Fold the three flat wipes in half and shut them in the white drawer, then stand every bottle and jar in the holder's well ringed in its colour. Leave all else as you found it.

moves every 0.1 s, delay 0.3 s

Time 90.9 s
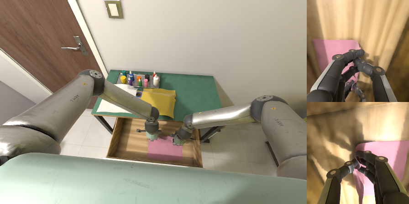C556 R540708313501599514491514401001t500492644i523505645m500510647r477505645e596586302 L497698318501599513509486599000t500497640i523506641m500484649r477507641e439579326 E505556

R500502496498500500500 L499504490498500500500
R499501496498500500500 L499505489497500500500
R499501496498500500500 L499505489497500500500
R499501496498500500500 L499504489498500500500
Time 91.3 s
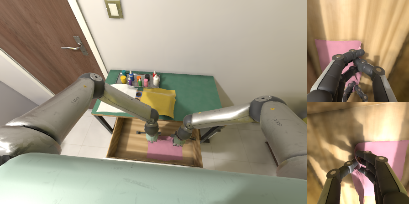C556 R539709312501599511491511401001t500492644i523505645m500510647r477505645e596587302 L496701315501599512509488599000t500497640i523506641m500484649r477507641e438582325 E505556

R500501496498500500500 L499504490498500500500
R500501495497500500500 L498504490498500500500
R499501495 L498504490498500500500
R499500495498500500500 L498505489498500500500
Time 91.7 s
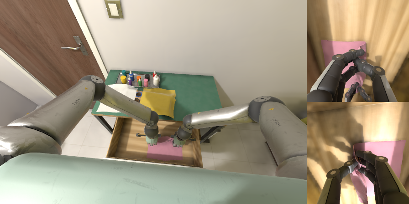C556 R539709311501600508491508401001t500492644i523505645m500510647r477505645e595588302 L496703310501600507509493599000t500497640i523506641m500484649r477507641e438585324 E505556

R499500495497500500500 L499505489497500501500
R500500495497500500500 L499504489497500501500
R500501495498500500500 L499503489498500500500
R500501495498500500500 L499503489498500500500
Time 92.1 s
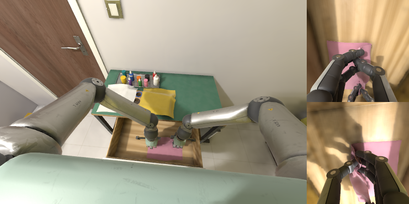C556 R539710309500600503491504401001t500492644i523505645m500510647r477505645e595588302 L495705305500600504509496600000t500497640i523506641m500484649r477507641e439587323 E505556

R499500494 L499504489498500500500
R499500495499500500500 L499504489
R499500495499500500500 L498504489499500500500
R499500495 L499503490
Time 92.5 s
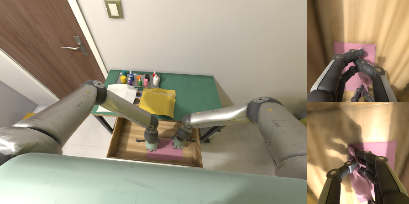C556 R539711307500600500491500400001t500492644i523505645m500510647r477505645e594588302 L495707301500600500509500600000t500497640i523506641m500484649r477507641e439589322 E505556

R499501495 L499503490
R499501495 L499504489
R499501495 L499504489
R499501495 L499503490
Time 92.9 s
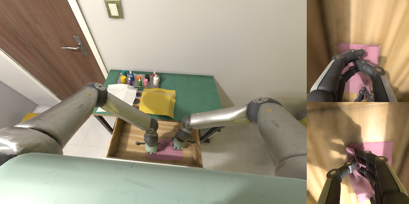C556 R539711305500600499491499400001t500492644i523505645m500510647r477505645e594589301 L495709296500600499509501600000t500497640i523506641m500484649r477507641e439591321 E505556

R500501496 L499503491
R500501496 L499503493e495509495
L499502495e493510494
R499500498 L499501497
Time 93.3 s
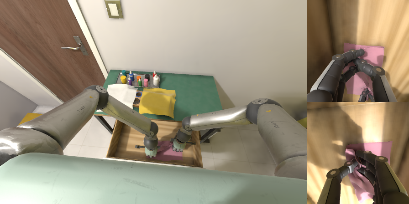C556 R538712303500600500491500400001t500492644i523505645m500510647r477505645e594590301 L495711292500600499509501600000t500497640i523506641m500484649r477507641e440594319 E505556

hold
hold
R500499499
hold
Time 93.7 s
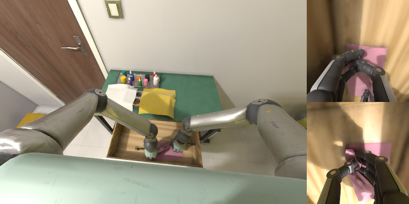C556 R538712302500600500491500400001t500492644i523505645m500510647r477505645e595590301 L494712291500600499509501600000t500497640i523506641m500484649r477507641e438596318 E505556

hold
R500500500
R500500501 L500500500
R500501502 L500501501
R500501503 L500501501
R500501502 L500501501
R499501502 L500501501
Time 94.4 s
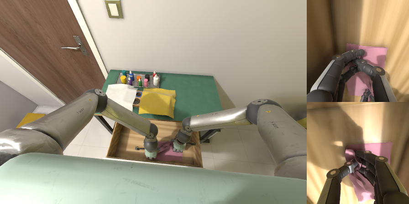C556 R539712303500600499491499400001t500492644i523505645m500510647r477505645e594590301 L495712291500600499509501600000t500497640i523506641m500484649r477507641e438596318 E505556

R499502502 L499502502
R500503502 L499502502
R500504502 L499502501
R500505501 L500502501
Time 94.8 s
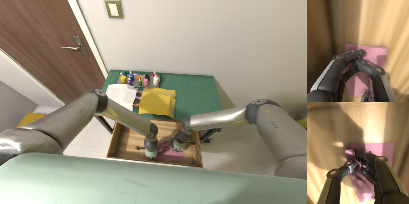C556 R539713304500600499491499400001t500492644i523505645m500511647r477505645e594590301 L495712292500600499509501600000t500497640i523506641m500484649r477507641e438596318 E505556

hold
hold
R500503500
R500501499
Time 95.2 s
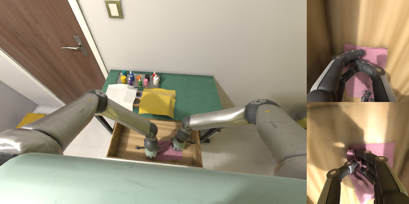C556 R539713305500600499491499400001t500492643i523505645m500511646r477505645e594591301 L495714293500600499509501600000t500497640i523506641m500484649r477507641e438597318 E505556

hold
R500501499
hold
hold
R500501498t500503499m500494499r500500501
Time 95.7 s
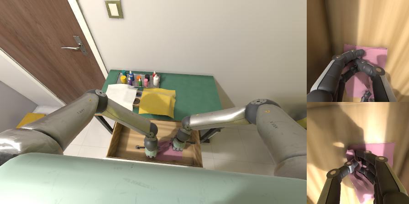C556 R539713305500600499491499400001t500492643i523505645m500511647r477505645e594590301 L495713293500600499509501600000t500497640i523506641m500484649r477507641e438597318 E505556

R500501497t500500499i500503501m500496499r500503501
R500501496t500495501i500506501m500500499r500506501
R500501496m500500499r500506501
R499501496t500492502i500507501m500505500r500509502
R499501496t500494501i500503501m500504501
R499501496t500491501i500505500m500508501r500512502
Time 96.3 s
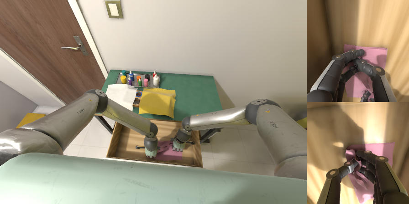C556 R539713304500600500491500400001t500491644i523507646m500510646r477506645e594590301 L495713293500600499509501600000t500497640i523506641m500484649r477507641e438597318 E505556

R500501496t500493501i500502500m500505501r500510502
R500501496t500490501i500505500m500508501r500513502
R500501496t500493501i500503500r500511502
R500501496t500490501i500506500m500509500r500514502
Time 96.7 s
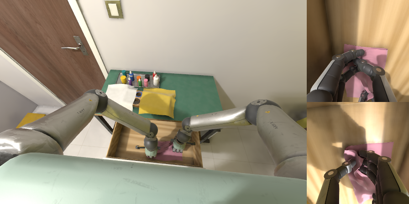C556 R538713303500600500491500400010t500486644i523513646m500513646r477511645e594591301 L495713293500600499509501600000t500497640i523506641m500484649r477507641e438597318 E505556

R500501496i500503500m500507500
R500501496t500491500i500505500m500508500r500513501
R500501496t500492500i500504500m500503500r500512501
R500501496t500492500i500505500r500512501
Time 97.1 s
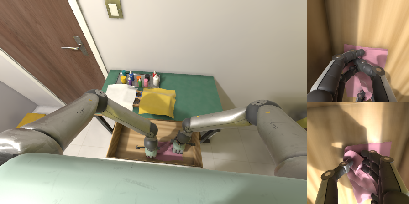C556 R538713302500600500491500400026t500477645i523518646m500521647r477520646e595591300 L495713293500600499509501600000t500497640i523506641m500484649r477507641e438597318 E505556

R500501496
Rt500502500i500498500m500499500r500502501
Rt500508498i500495499m500497499r500497500
R500501498t500510498i500494499r500495500
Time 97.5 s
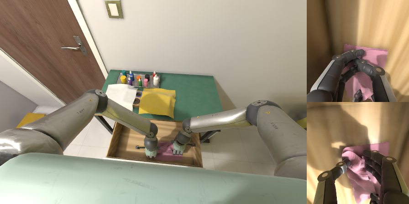C556 R538713301500600500491500400037t500470645i523523646m500525646r477528646e595591300 L495713293500600499509501600000t500497640i523506641m500484649r477507641e438597318 E505556

Rm500497499
Rt500505499m500498500r500496500
hold
Rt500501500
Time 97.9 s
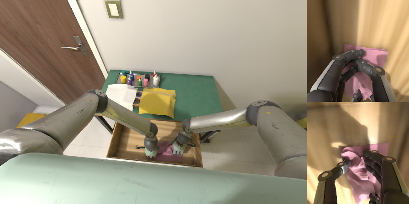C556 R538713300500600499491499400029t500476644i523519646m500523646r477526646e595591300 L495713293500600499509501600000t500497640i523506641m500484649r477507641e438597318 E505556

R501501499t500498501i500503501m500502501r500500501
R501501497t500494502i500507501m500504501r500502501
R501501497t500490502i500511501m500507501r500505501
R502501496t500494501i500506500m500504500r500503501
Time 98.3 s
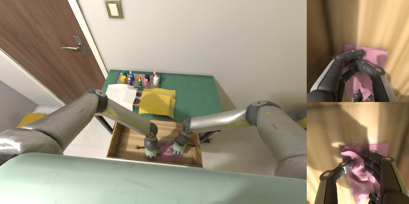C556 R538713300500600499491499400025t500479643i523518646m500522646r477524646e595591300 L495713293500600499509501600000t500497640i523506641m500484649r477507641e438597318 E505556

R502501496t500492500i500507500m500507500r500507501
R501501496t500496500i500502500m500504500r500505501
R501501496t500492500i500505500m500507500r500510501e498499501
R501501496t500494501i500502500e499499501
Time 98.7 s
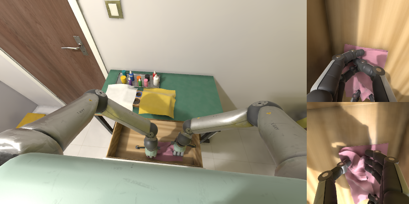C556 R539713299500600499491499400035t500473645i523526646m500526646r477524646e595591299 L495713293500600499509501600000t500497640i523506641m500484649r477507641e438597318 E505556

R501501496t500491500i500505500m500508500r500514501
R502501496t500494501i500503500m500505501r500511502
R502501496t500491500i500506500m500507500r500515501
R501501496i500503500m500502500
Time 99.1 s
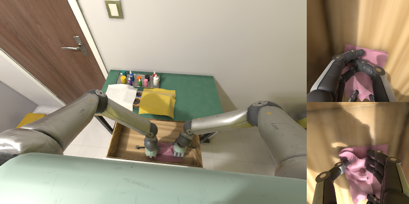C556 R539713298500600500491499400048t500467645i523531646m500533646r477529646e596591299 L495714293500600499509501600000t500497640i523506641m500484649r477507641e438597318 E505556

R501501495t500489500i500506500m500505500r500516501
R501501495t500493500i500503500m500501500r500512501e503505495
R501501495t500490500i500506500m500504500r500514500
R502501496t500492500r500511500
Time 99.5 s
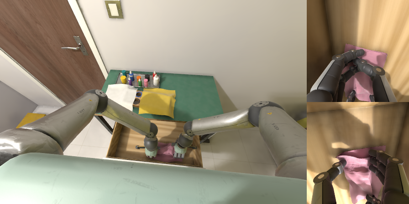C556 R540713297500600499490499400059t500461645i523535646m500537646r477537646e596591299 L495714293500600499509501600000t500497640i523506641m500484649r477507641e438597318 E505556

R502501496t500489500i500506500m500506500r500514500
Rr500501500
R500501499500500500500m500506500r500494500
Rt500501500i500498500m500499500r500499500
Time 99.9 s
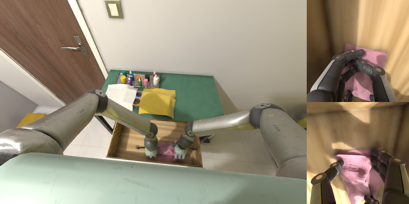C556 R540713296500600499491499400068t500454645i523540646m500540646r477550647e597592298 L495714293500600499509501600000t500497640i523506641m500484649r477507641e438597318 E505556

Rt500508500i500495500m500496500r500500501
Rt500512500i500494500m500494500r500500501
Rr500498500
Rt500508500i500496500m500495500r500497500
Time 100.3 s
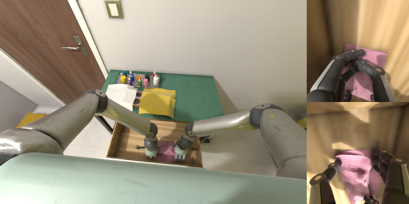C556 R540713295500600499491499400074t500450645i523542646m500542646r477549647e598592297 L495714293500600499509501600000t500497640i523506641m500484649r477507641e438597318 E505556

Rt500506500i500496500m500495500r500497499
Rt500504500r500497499
Rt500502500i500497500
Ri500497500m500496500r500498500 L500501500t500491494i500498501m500521492r500497501
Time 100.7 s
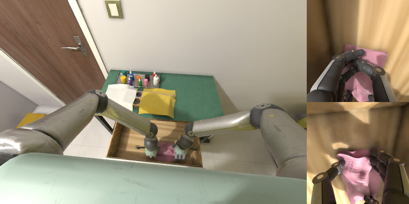C556 R540713295500600499491499400059t500460645i523537646m500537646r477547647e598592297 L495714293500600499509501600000t500497640i523506641m500484649r477507641e438597318 E505556

L500502501t500499500i500494503m500516495r500493504
L499502502t500512504i500486505m500508497r500485505
L499503503t500511504i500490504m500511497r500489504
L499504502t500516505i500490503m500509497r500490503
L499505499i500496501m500509497r500496501
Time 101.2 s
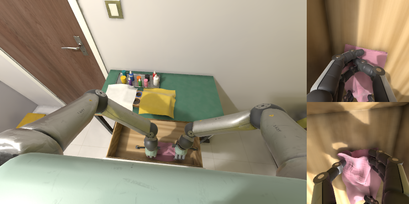C556 R540713295500600500491500400055t500461645i523534647m500534646r477545646e598592297 L495714293500600499509501600000t500497640i523504642m500484649r477505642e438597318 E505556

L499504498t500513503i500494501m500504497r500492502
Lt500511503i500498501m500505498r500493502
L498503498t500514503i500494501m500500498r500489502
L498503497t500513503i500495500m500501498
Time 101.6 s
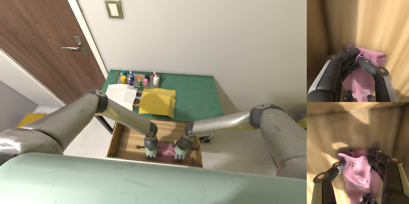C556 R540713295500600499491499400055t500461645i523533647m500533646r477544647e598592298 L495714293500600499509501600001t500508644i523493646m500490647r477495645e438597318 E505556

L498503497t500516503i500491500m500496499r500486502
L498503498t500514503m500497499
L498503498t500517502i500493500m500493500r500488501
L498504498t500515502i500497500m500494501r500497500
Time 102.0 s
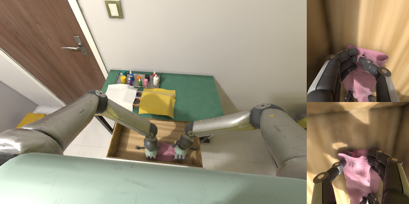C556 R540713295500600499491499400054t500461645i523533647m500533646r477544647e598592298 L495714292500600499509501600005t500513644i523489646m500490645r477489646e438597318 E505556

L498504498t500518502i500496500m500492502r500498500
L498503498t500520502i500494501m500491502r500496500
Lt500519502i500493501m500493501r500495500
Li500496500r500496500
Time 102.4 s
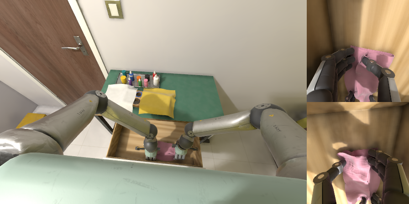C556 R540713295500600499491499400054t500461645i523533647m500533646r477544647e598592298 L494714292500600500509500600018t500520644i523482646m500485645r477479647e438598317 E505556

Lr500499500
Lt500508502r500501500
Lt500505502
Lt500503502
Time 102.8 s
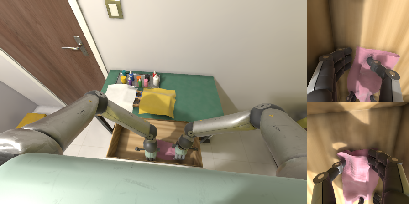C556 R540713296500600499491499400054t500461645i523533647m500533646r477544647e598592298 L494714291500600500509500600039t500533644i523476647m500477647r477475647e438598317 E505556

R500500499t500499500 Lt500503500i500501500m500502500r500501500
R500497499t500498500i500503500m500503501 L498500500t500501500i500498500m500499500r500499500
R500494500i500505500m500505501r500497500 L498497500t500497500i500497500m500497500r500497500
R499491500t500496500i500509500m500509500r500498500 L499494500t500495500
R499489499t500498500i500505500m500505500r500496500 L500490499i500497500m500496500r500497500
R500489499t500498500i500503500m500504500r500498500 L500488499m500498500
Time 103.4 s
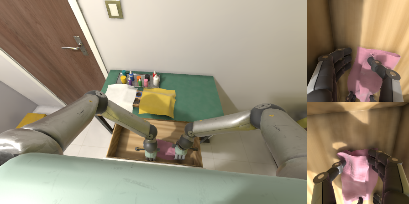C556 R540712295500600499491499400056t500460645i523534647m500534647r477544647e598592297 L494714291500600500509500600040t500534645i523476646m500476647r477476647e437597317 E505556

R500488499i500501500r500499500 L500487500t500501500i500496500m500496500r500496500
R499485500 L499485501
R498483501 L498482503
R498481501 L497479505t500504500i500496500m500497500r500496500
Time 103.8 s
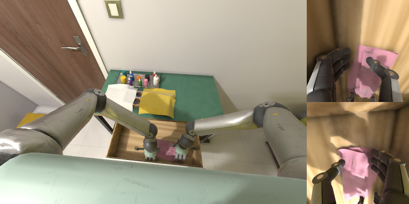C556 R540708295500600499491499400064t500458645i523540647m500540647r477541647e600589298 L494710291500600499509501600040t500530645i523473646m500473647r477473647e437595319 E505556

R498479501 L496477507t500502500i500498500m500498500r500498500
R498479501 L495477506t500505500i500495500m500495500r500495500
R497481501 L496479507t500502500i500499500m500498500r500499500
R498484501 L497482506t500505500i500496500m500496500r500496500
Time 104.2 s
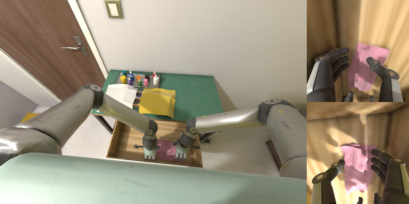C556 R540700296500600500491500400065t500458645i523541647m500541647r477541647e602585299 L493701293500600499509501600045t500532645i523469647m500469647r477469647e434590321 E505556

R499488500e499491505 L497487504t500505500i500496500m500496500r500496500
R499494500
hold
hold
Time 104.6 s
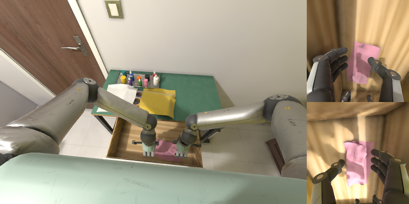C556 R539693296500600500491500400065t500458645i523541647m500541647r477541647e602581300 L492693296500600499509501600052t500536645i523466646m500466647r477466647e431585324 E505556

L500499499
hold
hold
hold
L500500500
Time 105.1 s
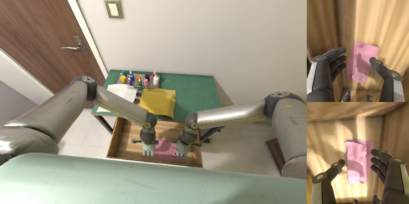C556 R539692296500600500491500400065t500458645i523541647m500541647r477541647e602581301 L491692296500600499509501600058t500539645i523463646m500463647r477463647e431585324 E505556

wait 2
R500502501t500501500i500499500m500499500r500499500 L501503503500501500500t500499500
R500505503499501500500t500503500 L503506508i500501500m500501500r500501500
R499508504t500507500i500497500m500497500r500497500 L504508511499502500500t500496500i500502500m500502500r500502500
R499509505499501500500t500503500 L505510513498503500500t500499500i500501500e505499501
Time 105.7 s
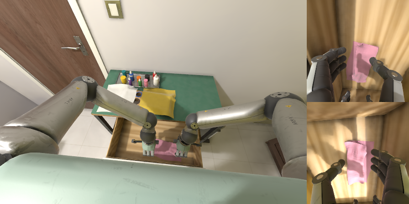C556 R539692296500600500491500400065t500458645i523541647m500541647r477541647e602581301 L492692296500600499509501600058t500539645i523463646m500463647r477463647e432585324 E505556

R499510505498502500500t500502500 L505511515t500498500i500501500e506499501
R500510505498502500500t500505500i500496500m500496500r500496500 L506511516499502500500t500494499i500503499m500503499r500503499
R500510505499502500500t500501500i500498500m500498500r500498500 L506513515499503500500t500499500i500501500m500501500r500501500
R500511506499502500500t500503500i500498500r500498500 L505513515499503499500t500496500i500502500m500502500r500502500
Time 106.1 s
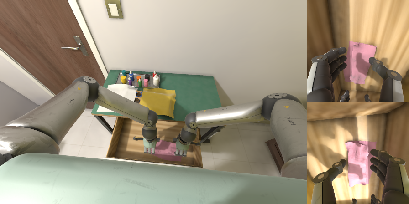C556 R539696299500600498489498401059t500462645i523538647m500539647r477539647e600583301 L494696302499600497513503599055t500537645i523464646m500464647r477464647e434585324 E505556

R500511506t500499500i500499500m500498500r500498500 L505512514499503499500t500501500
R499511504499501500500t500501500i500498500 L504512512499502500500t500499500
R500511503499501500500t500502500i500499500r500499500 L504512509499501500500i500502500m500501500r500501500
R500510503t500506499i500497499m500497499r500498499 L502511506500501500500r500501500
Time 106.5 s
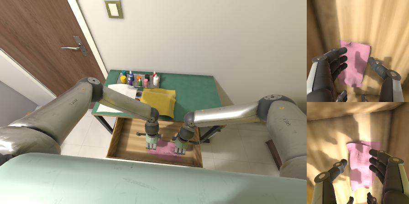C556 R539701301500600495486495401055t500464645i523536647m500537647r477537647e599585301 L496702309500600495516505599050t500534645i523466646m500466647r477466647e437587323 E505556

R499509502t500501500i500499500m500499500r500499500 L501510503
R499509501t500499500i500499500m500499500r500499500 L501510502
R500509500 L500509502500500500500
R501509501 L500509501
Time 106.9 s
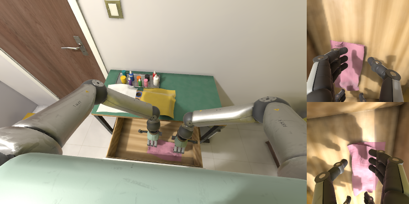C556 R539706303500600494485494401050t500466645i523534646m500534646r477534646e597588300 L498707312499600494518506598049t500534645i523467646m500467647r477467647e440589322 E505556

R500508500 L500508500
R499507500 L500507500
R499505499 L500505500
R500504499 L499504500
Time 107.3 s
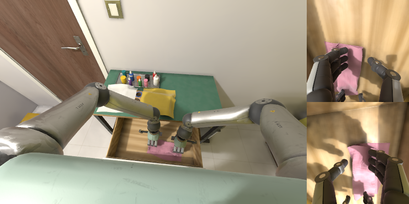C556 R539710304500600494485494401051t500465645i523534646m500534647r477534646e596589300 L498711313499600494518506598049t500534645i523467646m500467647r477467647e441591321 E505556

R500504500 L499503499
R499503500 L499504499t500501500
R499503499 L499505498
L499505498t500502501
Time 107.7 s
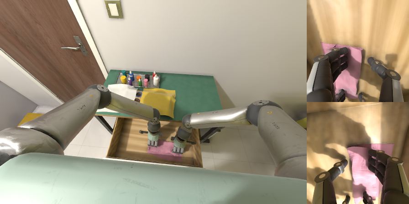C556 R539713304500600494485494401051t500465645i523534646m500534647r477534646e595591300 L498714314499600494518506598048t500533644i523467646m500467647r477467647e442592320 E505556

R499503499
hold
Rt500498501 Lt500503502
Li500500501
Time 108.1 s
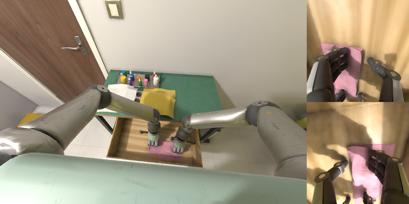C556 R540713304500600495485495401050t500466644i523534646m500534647r477534646e595592300 L499714314499600495518505598048t500533644i523468646m500467647r477467647e442593320 E505556

Rt500497502
L498504497499500500500t500504502
R499502499500500500500 L498504497500500500500
R499502499501500500500t500496501 L499503497500500500500
Rt500496501 L499503498500500500500t500504501
R499501499t500496501 Li500499500
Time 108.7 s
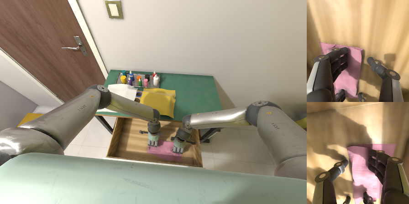C556 R540713305500600496485496401050t500466645i523534646m500534647r477534646e595592300 L499714314499600496518504598048t500533645i523468647m500467647r477467647e442593321 E505556

hold
Rt500496501 Li500498500
hold
Rt500499500i500499500m500498500r500498500 Lt500500501i500501500m500502500r500502500
R500502501t500502499m500499500r500499500 Lt500497499i500501500m500501500r500501500
Rt500506499i500497500m500497500r500497500 L499502500t500494499i500503500m500503500r500503500
